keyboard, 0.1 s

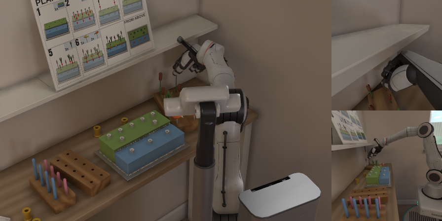R 46 1150 1894, -56 78 26, 36 -5 93, 5, tips 21 53 177, 34 80 178, 9 80 178, -14 57 90, -30 56 82. Base. Camera 1292, 0 58 81, 100 0 0

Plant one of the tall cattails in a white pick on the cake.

> d2 r4 s2 i1 j1 x5 middle 0 -1 -1 ring 0 0 -2 little 0 0 -1
